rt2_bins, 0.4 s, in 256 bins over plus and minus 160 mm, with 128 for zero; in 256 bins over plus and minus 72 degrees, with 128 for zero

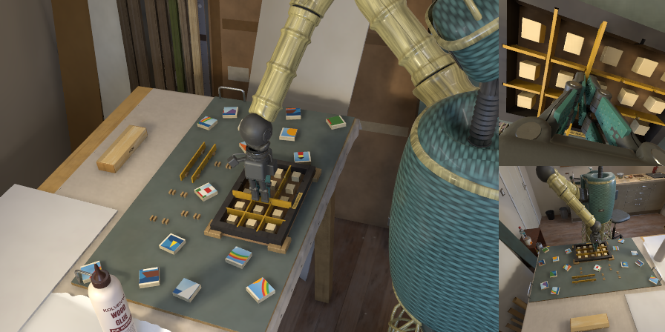R 584 -132 987, 0 0 -100, 2 -100 0, 3. Base. Camera 86 961 2073, 34 -70 -63, -92 -38 -8

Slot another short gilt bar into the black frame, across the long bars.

0 128 129 120 128 128 128 255 128 128 128
